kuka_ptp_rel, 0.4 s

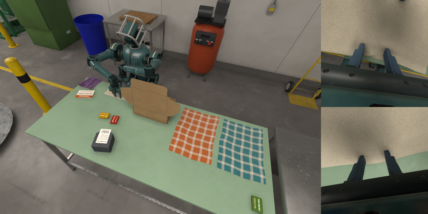R joints 102 10 -101 83 -74 84 67, 455 11 834, -7 -1 -100, -7 100 0, 44. L joints 108 15 -101 121 89 -80 110, 340 4 837, 23 2 -97, 6 -100 0, 44. Torso joints 245. Base. Camera 1314 737 1857, -64 -23 -74, -36 93 2

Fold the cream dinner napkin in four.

R: PTP_REL {A1 -0.35, A2 -0.02, A3 -0.13, A4 -0.14, A5 -0.16, A6 -0.27, A7 -0.08}
L: PTP_REL {A1 -0.35, A2 -0.06, A3 -0.33, A4 -0.30, A5 -0.41, A6 0.21, A7 -0.18}
L: GRIP(44.1)
